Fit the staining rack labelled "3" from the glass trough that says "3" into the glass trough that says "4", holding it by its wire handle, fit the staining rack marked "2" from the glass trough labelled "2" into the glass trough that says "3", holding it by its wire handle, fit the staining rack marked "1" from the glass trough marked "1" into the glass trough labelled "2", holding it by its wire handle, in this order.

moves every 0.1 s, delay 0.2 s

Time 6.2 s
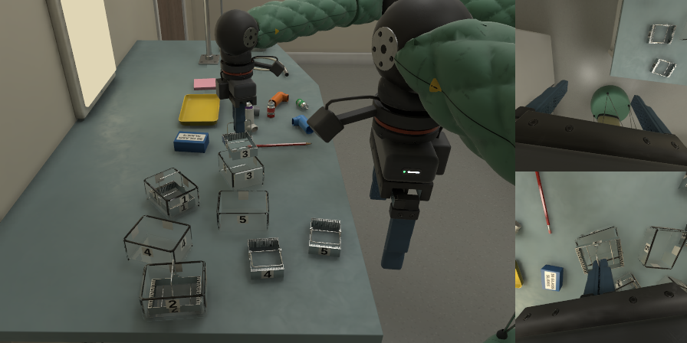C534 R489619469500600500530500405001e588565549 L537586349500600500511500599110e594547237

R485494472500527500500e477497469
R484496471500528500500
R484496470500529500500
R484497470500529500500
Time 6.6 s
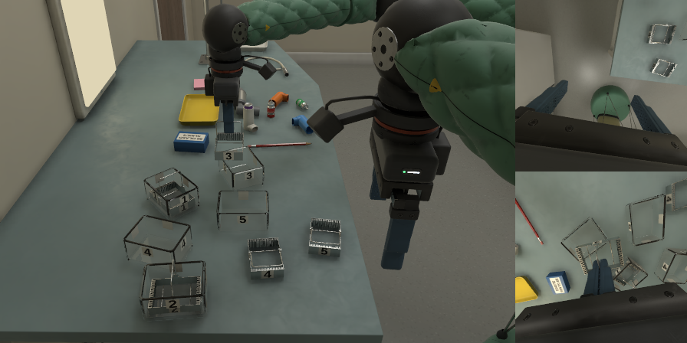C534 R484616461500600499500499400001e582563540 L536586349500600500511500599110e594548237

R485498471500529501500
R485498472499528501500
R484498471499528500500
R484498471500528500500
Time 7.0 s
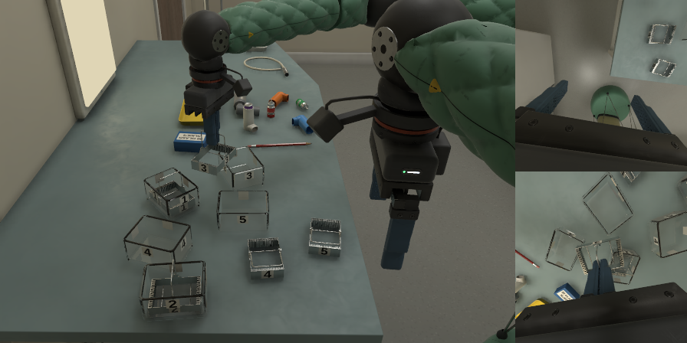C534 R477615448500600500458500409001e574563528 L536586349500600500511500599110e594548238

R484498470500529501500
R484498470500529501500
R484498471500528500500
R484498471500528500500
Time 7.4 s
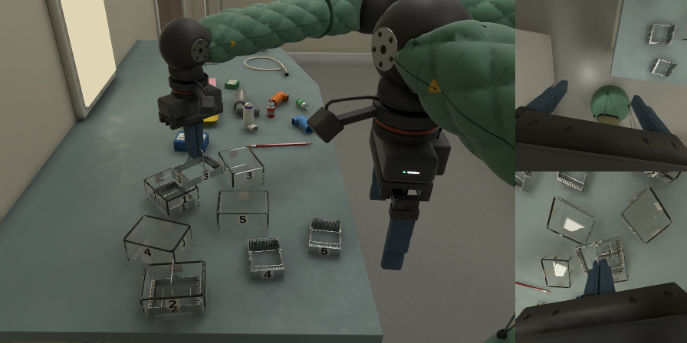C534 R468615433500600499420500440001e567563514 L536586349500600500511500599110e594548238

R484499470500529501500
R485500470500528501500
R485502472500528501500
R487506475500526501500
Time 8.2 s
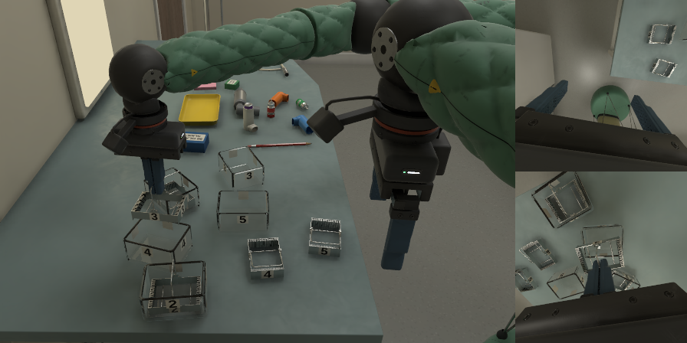C534 R454618408500600499402500518001e559564483 L536586349500600500511500599110e593548238

R501503499500505501500
R501500500
hold
hold
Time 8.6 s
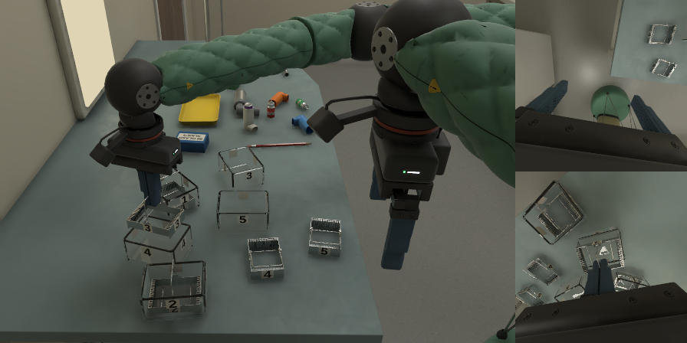C534 R453622406499600499405500532001e558566480 L537586349500600500511500599110e593548238

R501502501500499500500 Le497497502
R501507502
R501512502500499500500
R501517502
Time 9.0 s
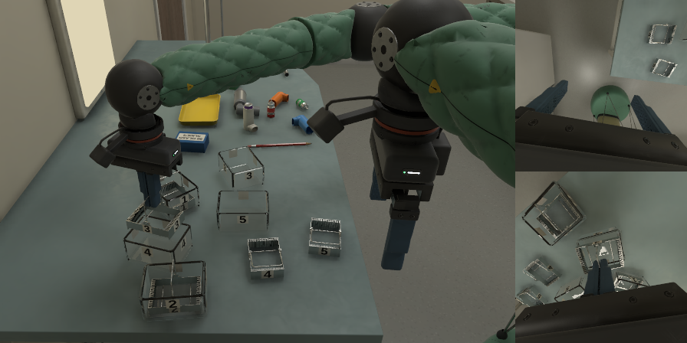C534 R453622406499600500405499532001e558566480 L537586349500600500511500599110e593547238

R501518500
R501521500
R502521501
R502518501
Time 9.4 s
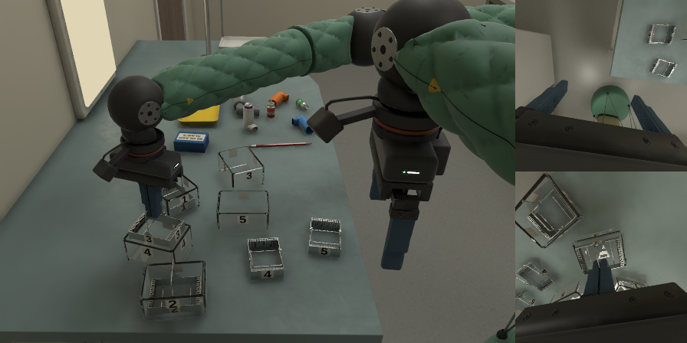C534 R453629407499600500405499531001e558569479 L536586349500600500511500599110e593546238

R501512501
R501508501
R502504502
hold
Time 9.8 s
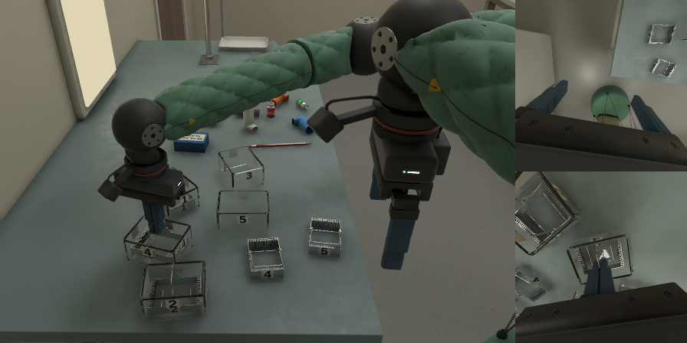C534 R453639407499600500405500531001e558573479 L536586349500600500511500599110e593546238

R501498501
hold
R501499500500500500530
hold
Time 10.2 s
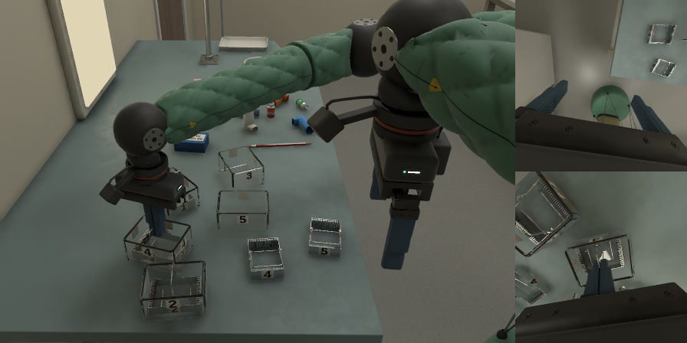C534 R453640407499600500405499531001e558574479 L537586349500600500511500599110e593546238

hold
hold
R502496501
R502490501
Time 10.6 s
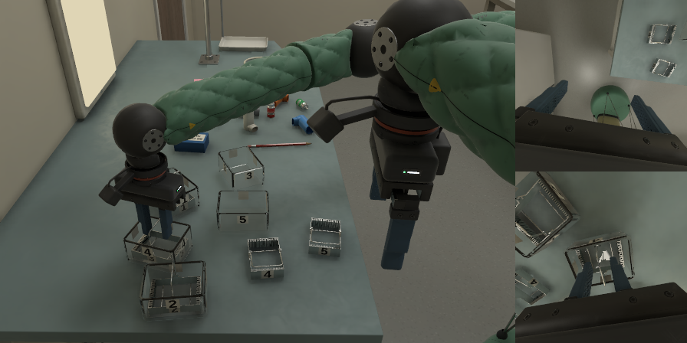C534 R453640407499600500405500531031e558574478 L536586349500600500511500599110e593546238

R501483501
R502472500499498500500
R504463496500495500500
R509462483500490500500
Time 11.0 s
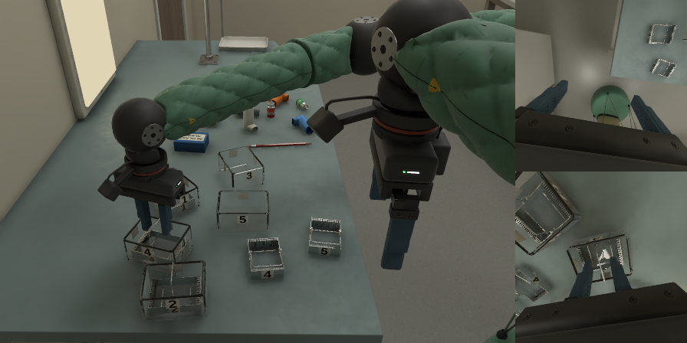C534 R453637407499600500405499531031e558572479 L536586349500600500511500599110e593546238

R516468468500485500500
R519482459500483500500
R521493454500483500500
R520502457500485499500
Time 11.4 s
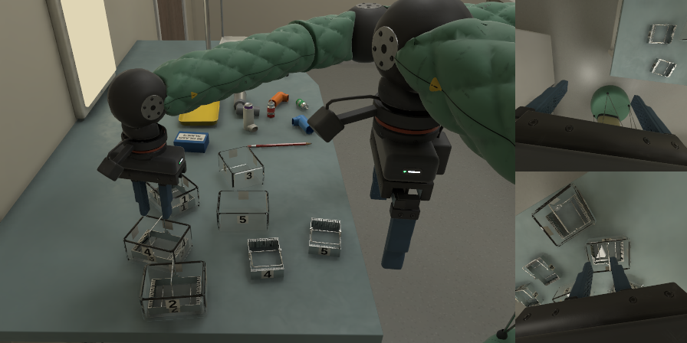C534 R455624401499600499402500520031e558565477 L537586349500600500511500599110e594546238

R517506464500487500500
R511509477500491500500
R506510490
R503506497500499500500
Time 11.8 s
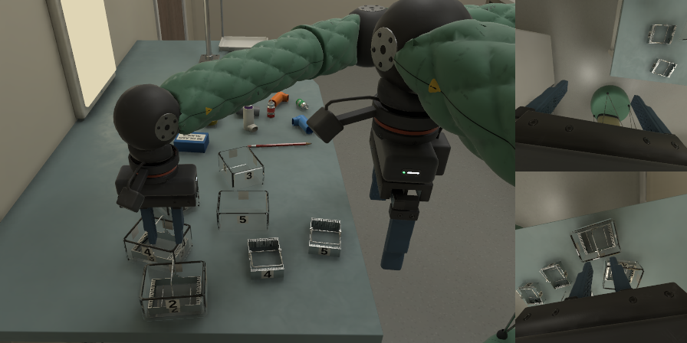C534 R464623381500600500400500494031e557565469 L536586349500600500511500599110e593546238

hold
hold
hold
hold
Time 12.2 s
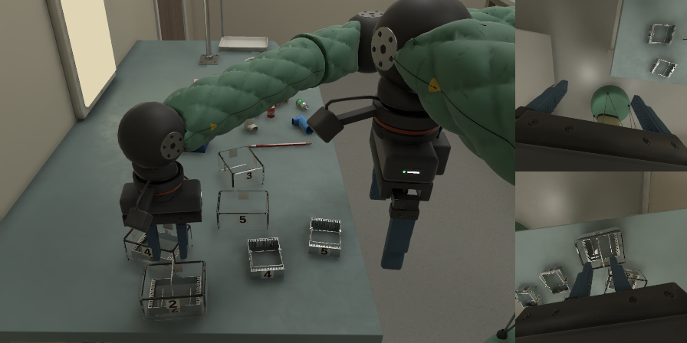C534 R465626378500600500400500491031e557567466 L536586349500600500511500599110e593546238

R501503501
R501508501
R501513501
R501517501
R502520501
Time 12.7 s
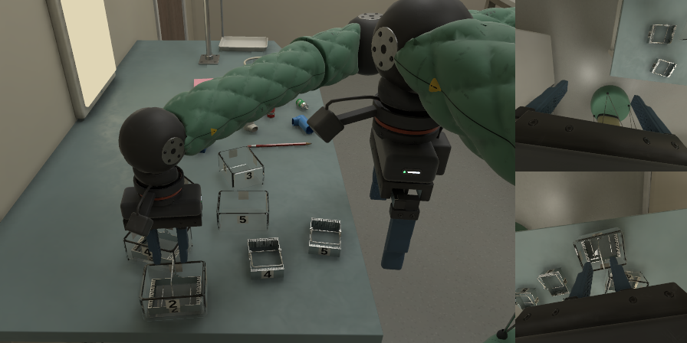C534 R465629378500600500400500491031e557568466 L536586349500600500511500599110e593546238

R502519500
R501515501
R501509501
R501504501500501500500
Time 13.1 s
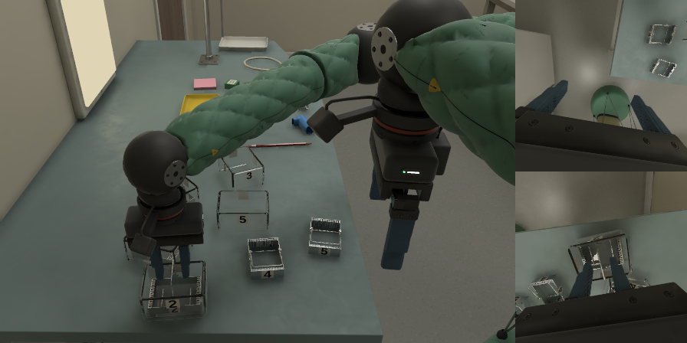C534 R465638378500600500400500491031e557572466 L536586349500600500511500599110e593546238

hold
hold
R502498501500500500469
hold
hold
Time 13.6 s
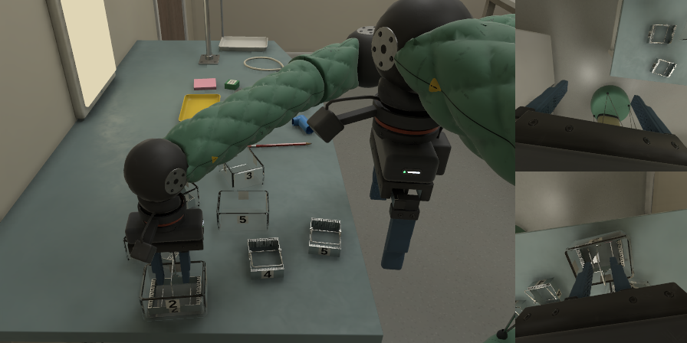C534 R465640378500600500400500492031e557574465 L537586349500600500511500599110e593546238

hold
hold
hold
R501497501
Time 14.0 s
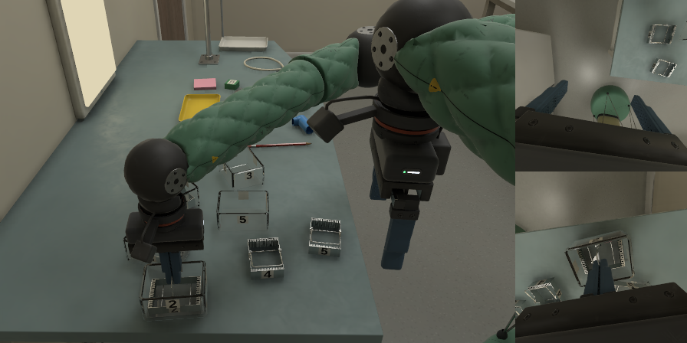C534 R465640378500600500400500492001e557574465 L536586349500600500511500599110e593546238

R501493501
R501487501
R502479501
R502473501
R501469501
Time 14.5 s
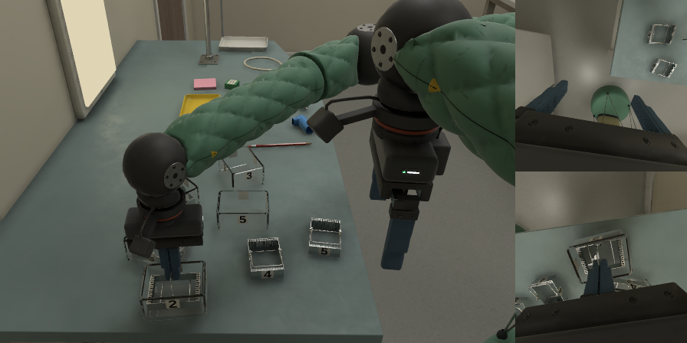C534 R465638378500600500400500492001e557573465 L536586349500600500511500599110e593546238

R501470501
R502477500
R501484500
R501491501
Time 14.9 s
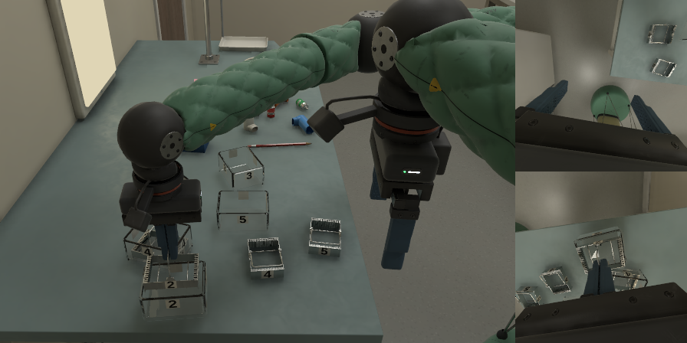C534 R465625378500600500400500492001e557567466 L537586349500600500511500599110e593546238

hold
hold
hold
R502493502500502500500
R503487506500504500500
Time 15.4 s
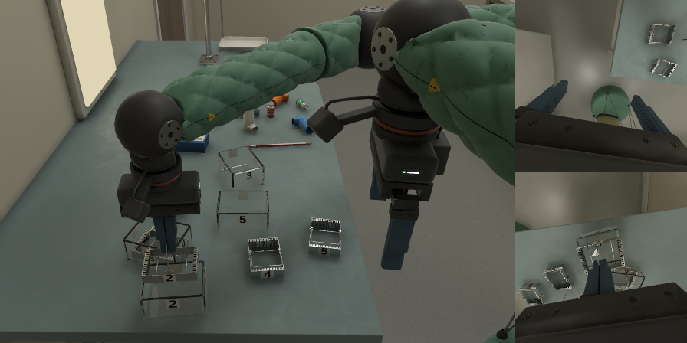C534 R465622378500600500400500492001e557565466 L536586349500600500511500599110e593546238

R505483516500508501500
R508483526499511501500
R511487538499514500500
R513492547500517499500
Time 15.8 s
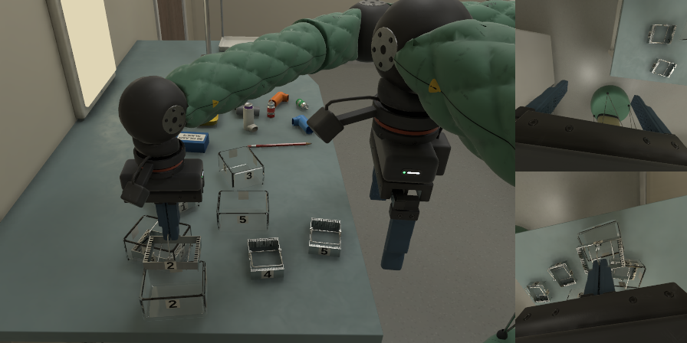C534 R466618382499600500400499500001e557563470 L536586349500600500511500599110e593546238

R514496552500519499500
R515497553500519500500
R515498553500518500500
R515498553500518499500
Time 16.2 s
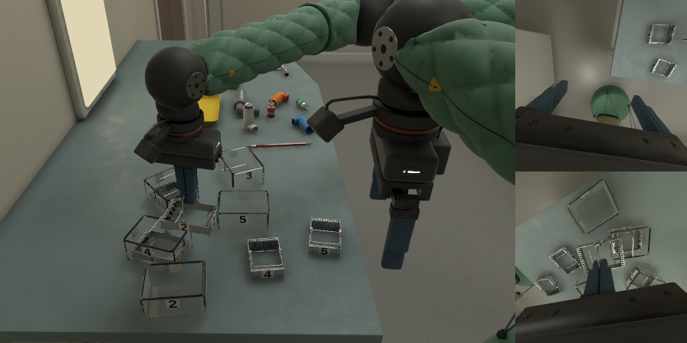C534 R471615402500600500403500526001e560562491 L537586349500600500511500599110e593546238

R515499553500519499500
R515499552500519500500
R515498554500519500500
R515498554500519499500
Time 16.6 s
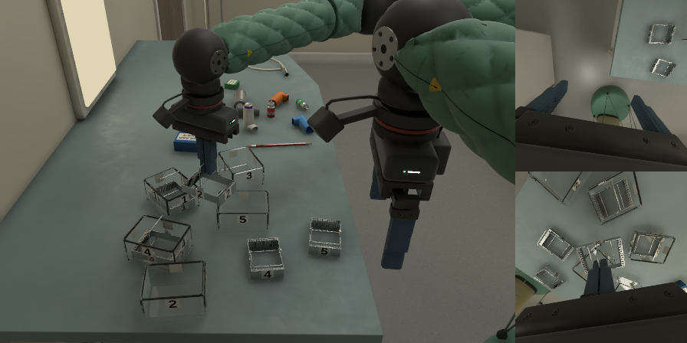C534 R477615425500600500414500551001e567562512 L537586349500600500511500599110e594547238

R515498552500518499500
R514499551500518500500
R514501552500518500500
R514503550500518500500
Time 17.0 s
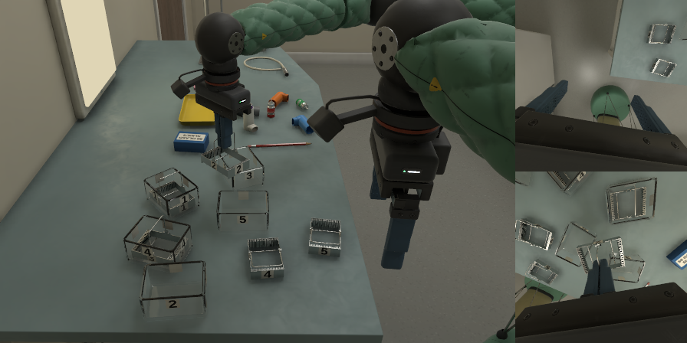C534 R483615448500600500432500573001e576563532 L537586349500600500511500599110e594547237

R512508542500516500500
R509513530500512499500
R506515518500508499500
R503511508500505500500
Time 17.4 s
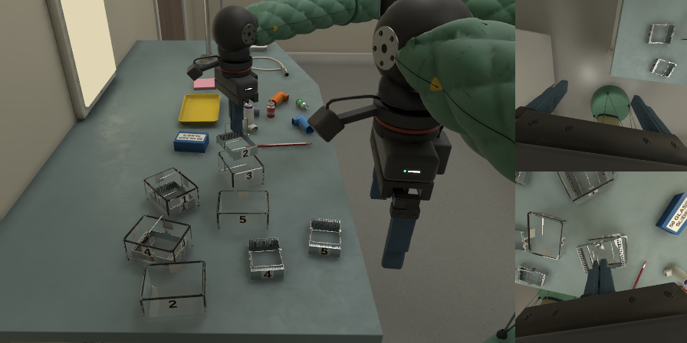C534 R488618467499600500452500588001e586564547 L537586349500600500511500599110e594547237

R501506503500503500500
hold
hold
hold
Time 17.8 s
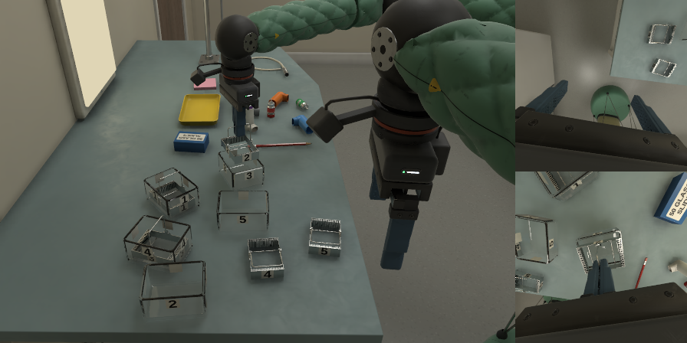C534 R489623471500600500459500591001e589567550 L536586349500600500511500599110e594547237

hold
hold
R501498499
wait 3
R501503501500501501500
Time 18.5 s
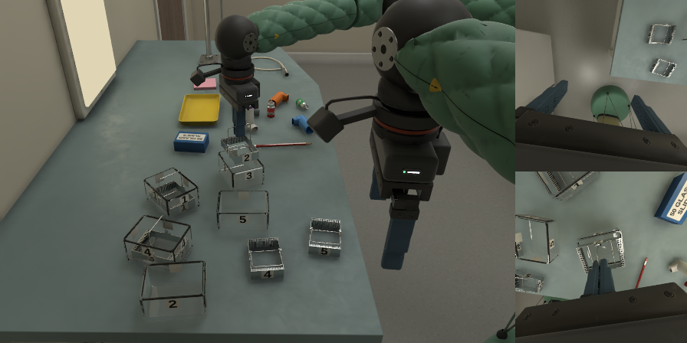C534 R489623470500600500459500591001e589567549 L536586349500600500511500599110e594547237

R501507501
R501512501500501500500
R501515501
R501519501
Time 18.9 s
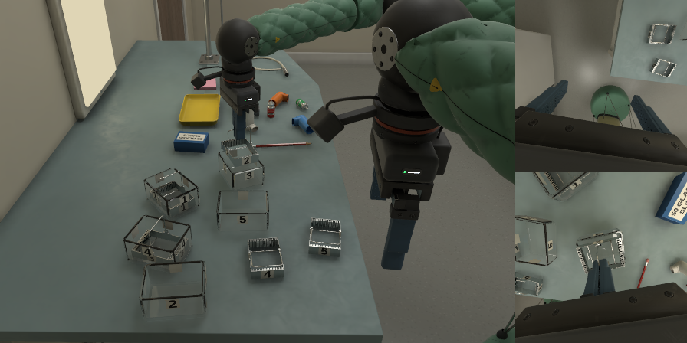C534 R489625470499600500459500591001e589568550 L537586349500600500511500599110e594547237

R501520501
R501520500
R501518500
R501513500
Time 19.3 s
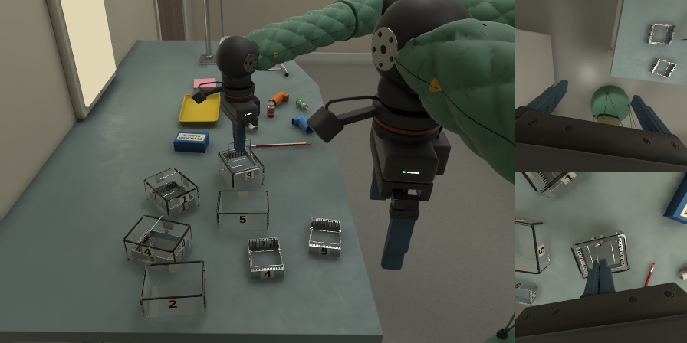C534 R489633470500600500460500592001e589572549 L536586349500600500511500599110e594547237

R502509501
hold
R501500501
hold
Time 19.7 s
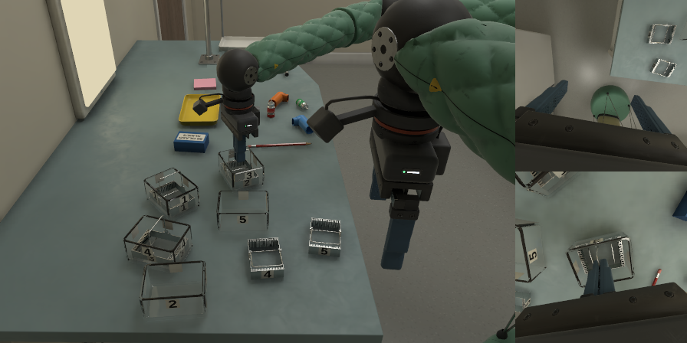C534 R489640470500600500460500592001e589575549 L536586349500600500511500599110e594547237

hold
hold
hold
R501499501500500500530
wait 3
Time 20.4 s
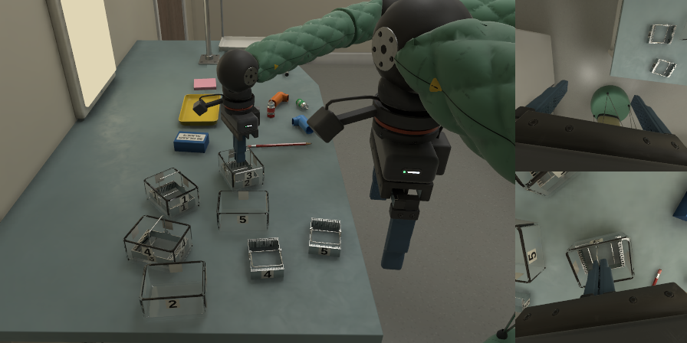C534 R489640470500600500460500592001e589575549 L537586349500600500511500599110e594547237

hold
hold
R501495500
R501488500
R501477500
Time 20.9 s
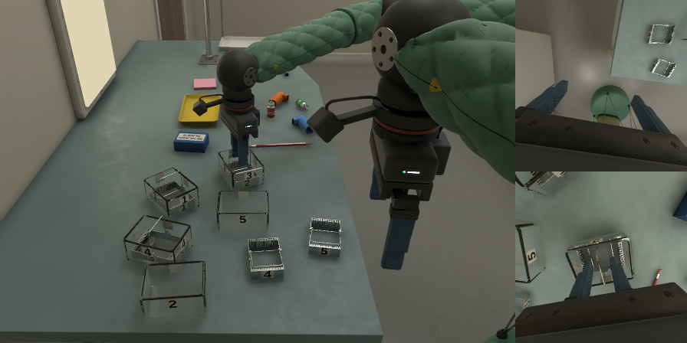C534 R489640470500600500460500592031e589575549 L536586349500600500511500599110e594547237

R500466500
R491462494499497500500
R477465486500493500500
R466477478500491500500
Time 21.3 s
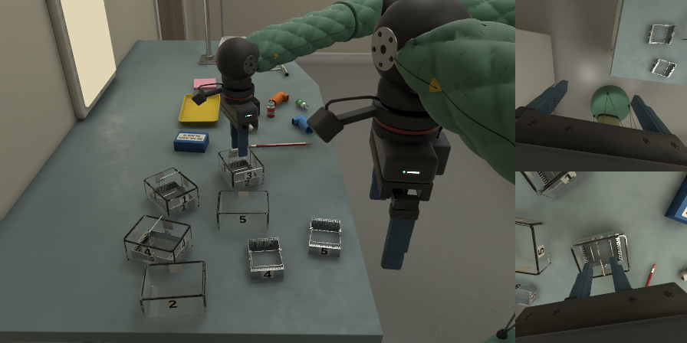C534 R489632470500600500460500592031e589572549 L536586349500600500511500599110e594547237

R459487472500490500500
R457497471500490500500
R455499471500490501500 L502498501
R459500474500491501500
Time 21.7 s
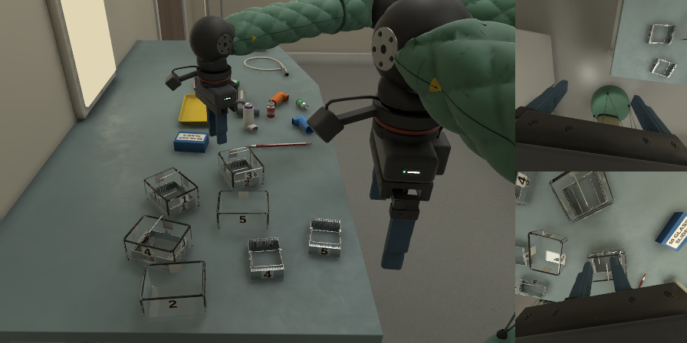C534 R478621463500600499451501587031e579567536 L536586349500600500511500599110e594547237

R464503477500492501500
R473507483500494501500
R485511491
R494510498 L501498502
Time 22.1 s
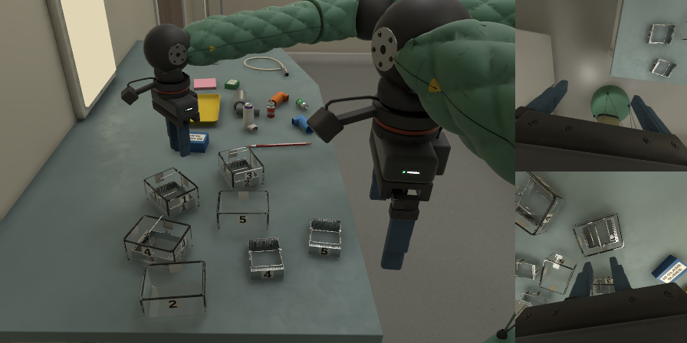C534 R457622449501600499438501578031e567567514 L537586349500600500511500599110e594547237

R499505501
R501500501500499501500
hold
hold
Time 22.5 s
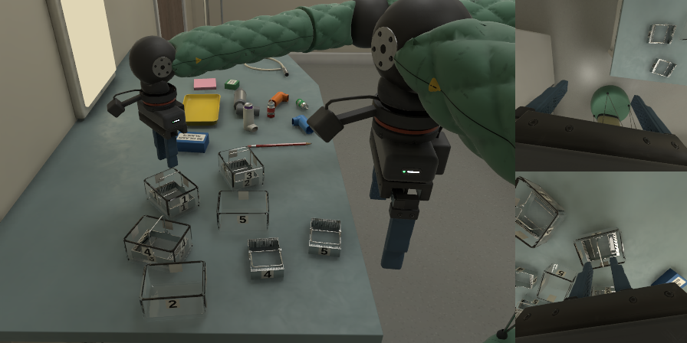C534 R452626447501600499436501577031e565568507 L537586349500600500511500599110e593547238

R501503501
R501508501501501500500 L501498501
R502514500
R502517499
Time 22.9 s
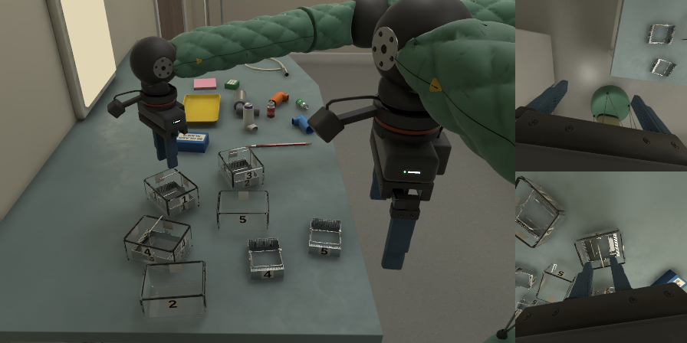C534 R452627446500600499435500576031e565569507 L537586349500600500511500599110e594547238

R502520500
R501519501
R501514501
R501510500
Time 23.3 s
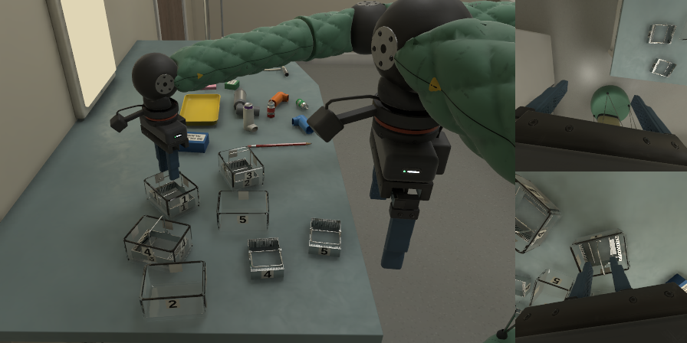C534 R452635446500600500436500577031e565572507 L537586349500600500511500599110e594547238

R501504500
hold
hold
R502498501500500501469
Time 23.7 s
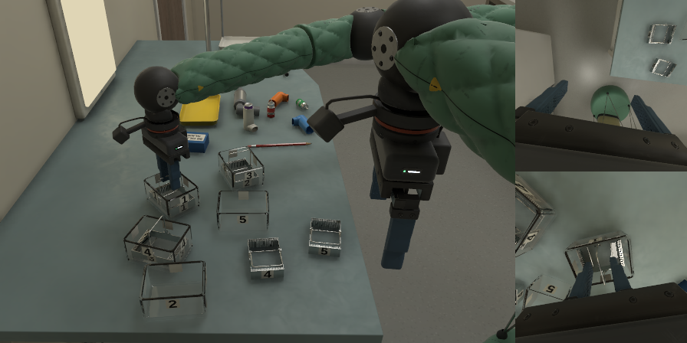C534 R452640446500600500436500576031e565575506 L537586349500600500511500599110e594547237

hold
hold
hold
hold
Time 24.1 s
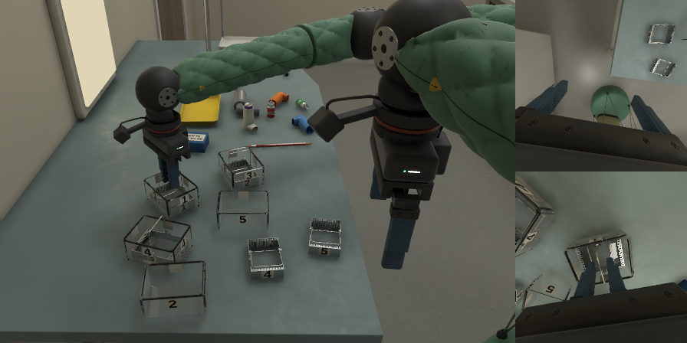C534 R453640446499600500436499576010e565575507 L537586349500600500511500599110e594547237

hold
R501496501
R501491501
R501483501
R502475500
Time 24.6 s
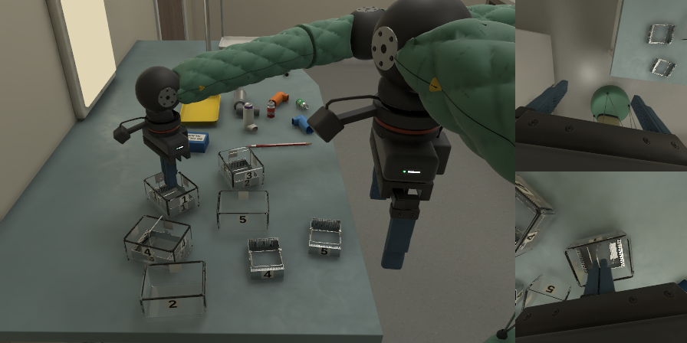C534 R453640446499600500436499576001e565575507 L537586349500600500511500599110e594547237

R502471500
R501470501
R501473501
R501480501 L501499501
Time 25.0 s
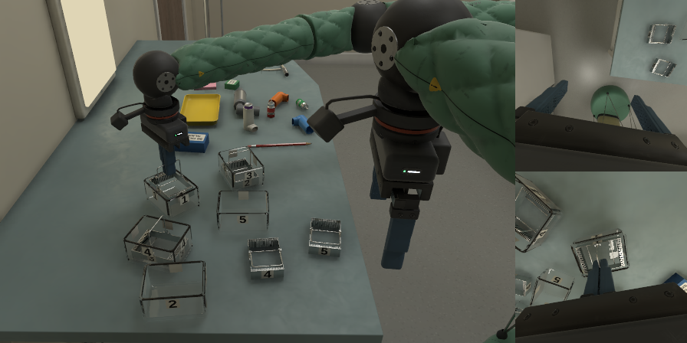C534 R453631446499600500436499576001e565570507 L537586349500600500511500599110e594547237

R501488501
hold
hold
hold
